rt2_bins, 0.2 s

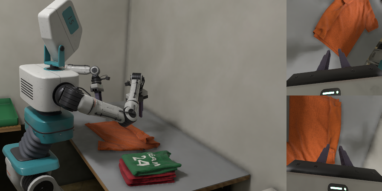R 575 -57 116, 19 12 -97, 98 -6 19, 40. L 477 218 96, -4 -38 -92, -73 -62 28, 34. Base. Camera -509 -1384 725, 62 74 -27, 78 -63 8

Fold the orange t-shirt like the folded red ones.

0 131 112 126 128 136 127 176 139 125 127 140 122 107 188 128 128 128
